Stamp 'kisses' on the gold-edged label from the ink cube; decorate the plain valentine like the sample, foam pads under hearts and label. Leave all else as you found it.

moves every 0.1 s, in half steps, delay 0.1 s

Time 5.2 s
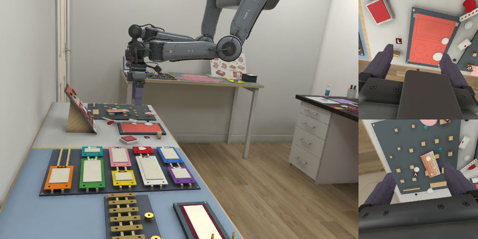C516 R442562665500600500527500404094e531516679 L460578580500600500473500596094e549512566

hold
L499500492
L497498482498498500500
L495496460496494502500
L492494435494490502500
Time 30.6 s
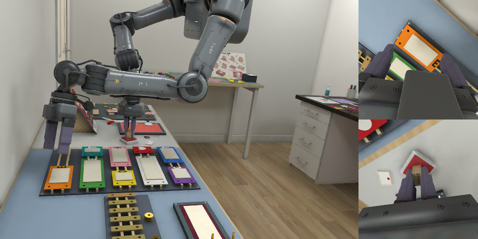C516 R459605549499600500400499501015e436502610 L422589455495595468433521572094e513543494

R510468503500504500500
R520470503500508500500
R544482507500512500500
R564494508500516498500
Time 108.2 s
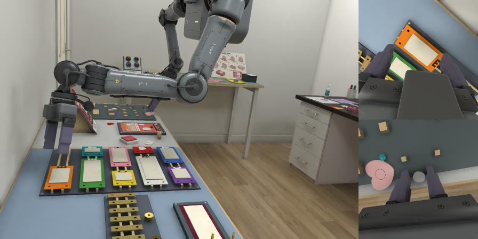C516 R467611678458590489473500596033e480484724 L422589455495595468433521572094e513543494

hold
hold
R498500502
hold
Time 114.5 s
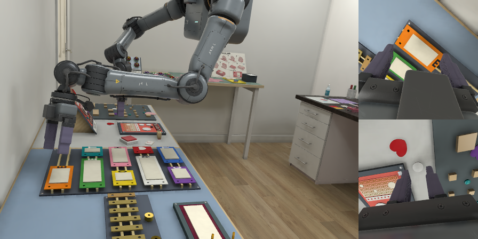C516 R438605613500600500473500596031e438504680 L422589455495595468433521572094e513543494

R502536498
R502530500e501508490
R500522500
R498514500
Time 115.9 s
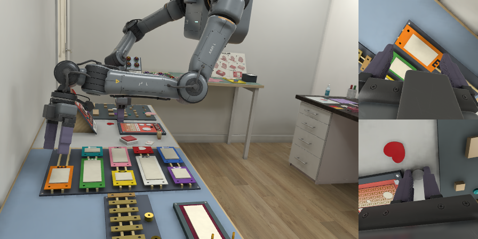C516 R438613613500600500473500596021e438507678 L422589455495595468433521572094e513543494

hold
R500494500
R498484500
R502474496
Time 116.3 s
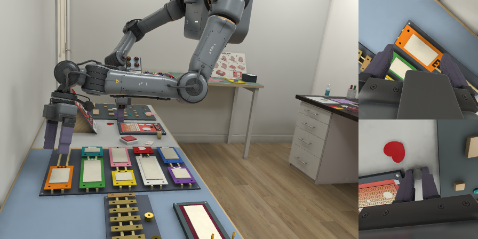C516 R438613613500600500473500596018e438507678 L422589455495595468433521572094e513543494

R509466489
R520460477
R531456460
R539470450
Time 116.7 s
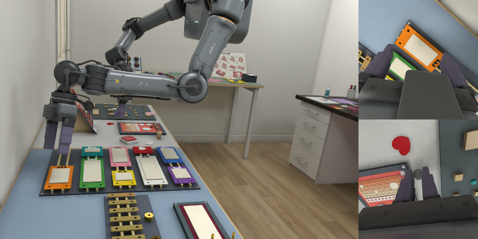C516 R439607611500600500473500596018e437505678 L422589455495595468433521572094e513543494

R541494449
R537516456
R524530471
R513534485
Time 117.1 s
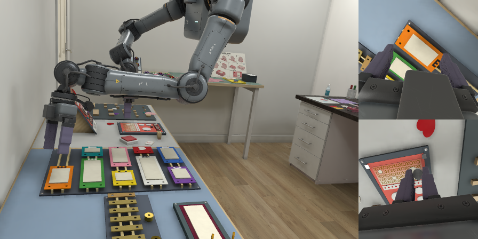C516 R449603600500600500473500596018e435509668 L423589455495595468433521572094e513543494

R504528496
R500520500
R500512500
R500508498
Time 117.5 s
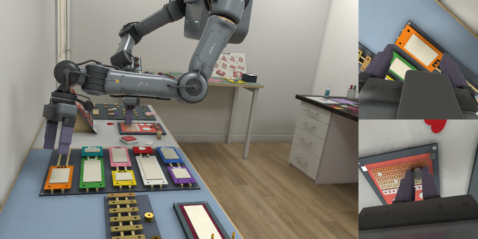C516 R450609598500600500473500596018e436512665 L422589455495595468433521572094e513543494

hold
hold
R500500500500500500524
hold
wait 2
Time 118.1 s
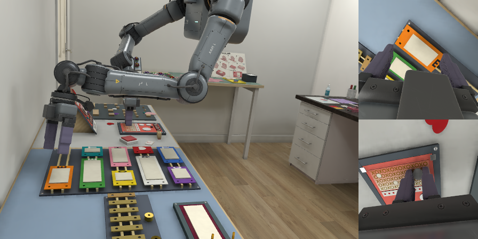C516 R450610598500600500473500596018e437513665 L422589455495595468433521572094e513543494

hold
hold
hold
hold
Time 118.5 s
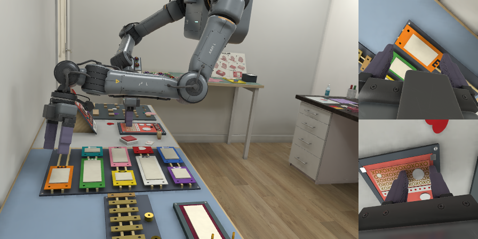C516 R450610598500600500473500596042e437513665 L422589455495595468433521572094e513543494

R500498500
R500488500
R498478502
R493470512500498500500
R488464523500494500500
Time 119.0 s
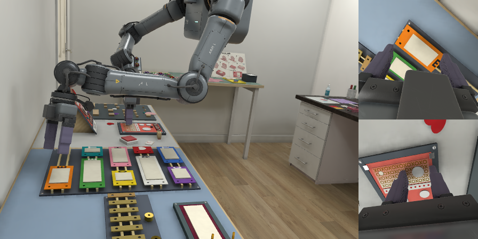C516 R450608598500600500473500596042e436512666 L423589455495595468433521572094e513543494

R477470545500488500500
R466478566500484500500
R454490585502478500500e513456579
R446496599500474500500e521450584
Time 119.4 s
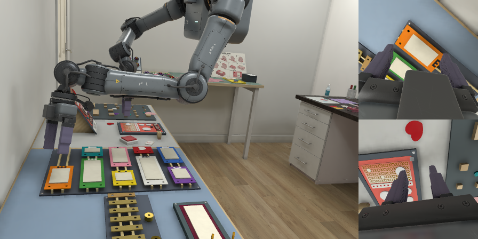C516 R445601607500600500465500594042e436505676 L422589454495595468433521572094e513543494

R443500605500472500500e530454586
R445502603500472500500
R454508589500476500500
R461512574500480500500
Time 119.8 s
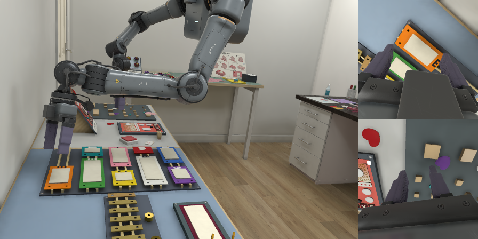C516 R433601630500600500446500584042e442496694 L422589455495595468433521572094e513543494

R473512550500486500500
R482510531500492500500
hold
R498502504
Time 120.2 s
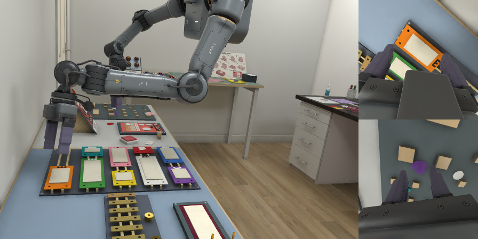C516 R427603642500600500437500578042e447493700 L422589455495595468433521572094e513543494

R500500500
hold
R500502500
R500514500
R500526500500502502500
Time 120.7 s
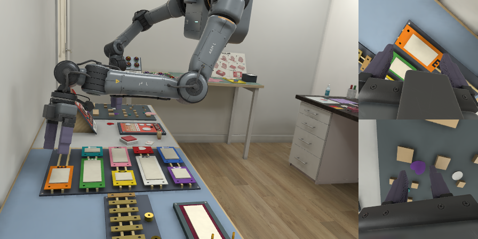C516 R426604642500600500437500578042e447493700 L422589455495595468433521572094e513543494

R500530500
R500530500
R500522500
R502514500
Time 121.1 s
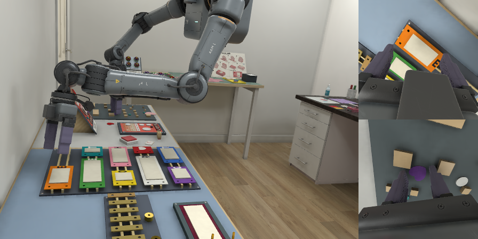C516 R426611642500600500438500578042e446496699 L422589455495595468433521572094e513543494

R500506500
hold
hold
R500502500500500500486
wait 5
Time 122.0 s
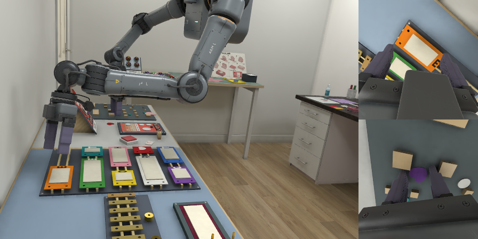C516 R426612642500600500438500578042e446497698 L422589455495595468433521572094e513543494

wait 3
R500502500500500500495
hold
hold
R500490500
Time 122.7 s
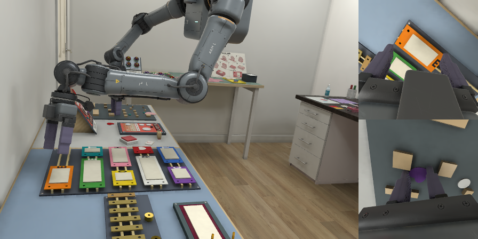C516 R426612642500600500438500578032e446497698 L422589455495595468433521572094e513543494

R500478500500502500500
R502468498500506500500
R509464493500514500500
R519464485500528500500
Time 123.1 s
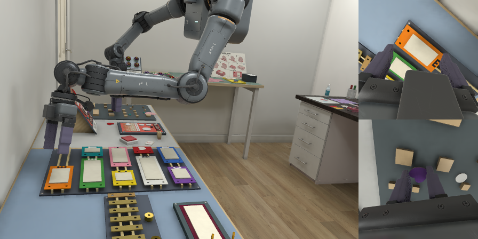C516 R427606642500600500441500580032e447495699 L422589455495595468433521572094e513543494

R527468478500540500500
R534480472500552500500e494502494
R540494469500562498500
R542500467500566498500
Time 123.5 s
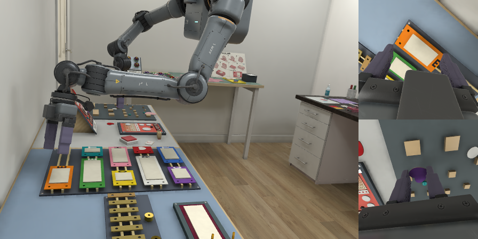C516 R432601637499600500465500594032e447494700 L422589455495595468433521572094e513543494

R542500465500566500500
R544500467500566500500
R542500467500566500500
R542502467500566500500
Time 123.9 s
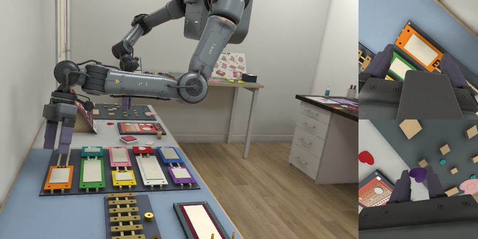C516 R443601629500600500521500598032e446499697 L422589455495595468433521572094e513543494

R542502465500566500500
R542500467500566500500e492524471
R542500467500566500500e492524469
R542500467500566500500e494528468
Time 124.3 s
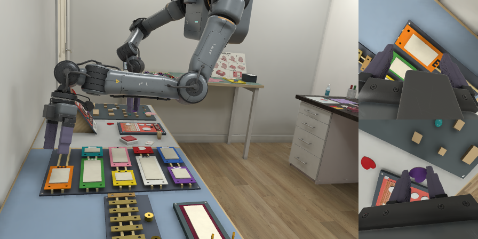C516 R452601621500600500566500575032e445504691 L422589455495595468433521572094e513543494

R542500467500566498500
R542500465500566498500e488522461
R542500465500566500500e475508448
R542500467500566500500e472502444
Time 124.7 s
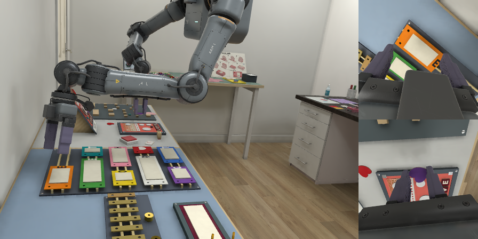C516 R462601614500600500594500534032e443510683 L422589455495595468433521572094e513543494

R540502469500566500500e472500440
R536506472500558500500e474498440
R530512476500548500500e485504453
R521522483500534500500e500516474
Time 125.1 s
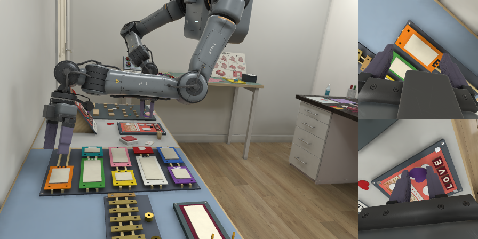C516 R470602607500600500599500489032e437510671 L422589455495595468433521572094e513543494

R513530491500520500500
R506530496
R502524500500504500500
R500516500
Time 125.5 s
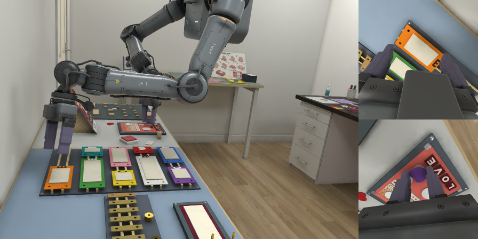C516 R473607605500600500597500476032e438514667 L423589455495595468433521572094e513543494

R500510500
R500504500
R500502500
hold
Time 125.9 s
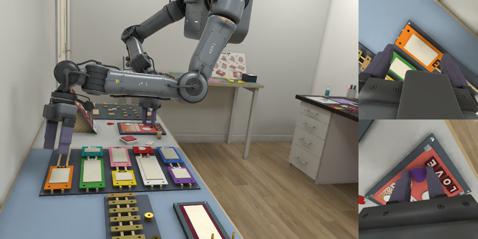C516 R473610605500600500597500475032e439515667 L422589455495595468433521572094e513543494

hold
R500500500500500500510
R500500500500500500506
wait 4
R500494500
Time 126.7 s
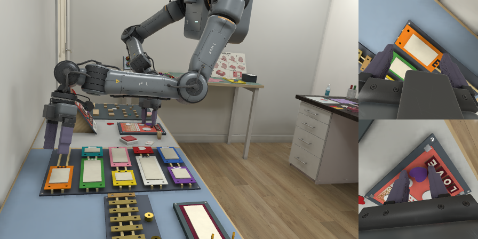C516 R473610605500600500597500475038e439515667 L422589455495595468433521572094e513543494

R500484500
R498474506500496500500
R495466516500492500500
R492466534500482500500
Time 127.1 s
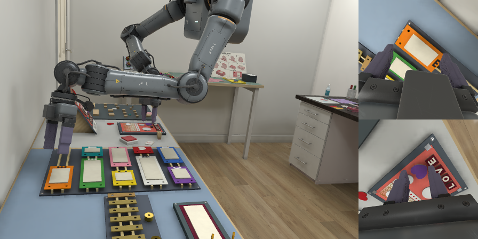C516 R473606606500600500597500476038e438514667 L423589455495595468433521572094e513543494

R489476553500470500500
R485488575500460500500
R480496593500450500500e527446604
R477498603500444500500e541436611
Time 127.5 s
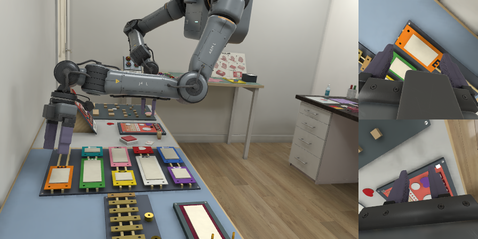C516 R470601617500600500600500497038e439507680 L422589455495595468433521572094e513543494

R475498605500444500500
R477500605500444500500
R477502603500442500500
R478502595500446500500
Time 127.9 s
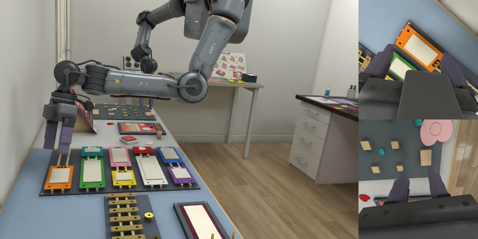C516 R464601643500600500590500543038e451493705 L422589455495595468433521572094e513543494

R481506581500454500500
R488510561500464500500
R491510540500476500500
R495506522500488500500
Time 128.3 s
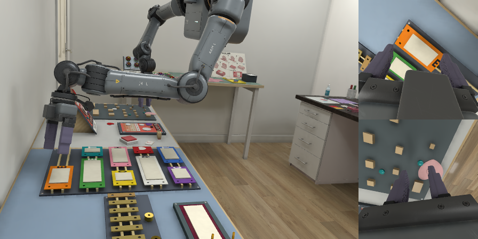C516 R461602659500600500572500569038e465484717 L423589455495595468433521572094e513543494

hold
R500502502
hold
hold
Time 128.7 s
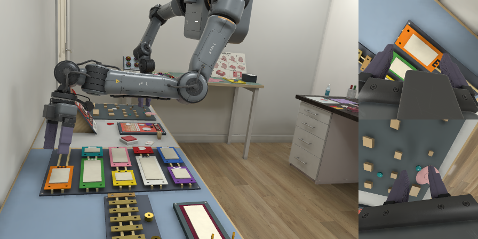C516 R460603661500600500570500571038e466483718 L422589455495595468433521572094e513543494

R500500500500500500485
hold
hold
hold
hold
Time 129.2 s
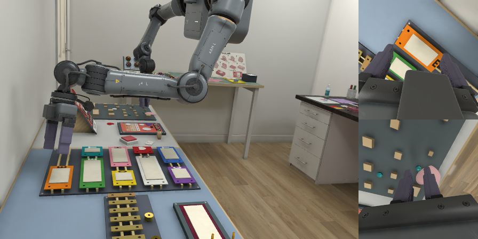C516 R460603661500600500570500571023e466483718 L422589455495595468433521572094e513543494

hold
R500506498
R500520498
R500530498
R500532500
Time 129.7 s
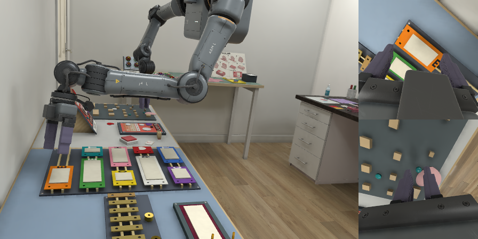C516 R460606661500600500570500571023e465484717 L422589455495595468433521572094e513543494

R502526500
R500518500
R500510500
hold
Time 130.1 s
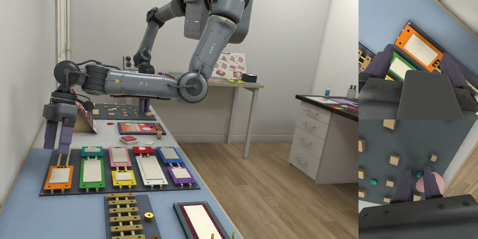C516 R460611660500600500570500571023e463487715 L422589455495595468433521572094e513543494

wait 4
R502500502
hold
hold
hold
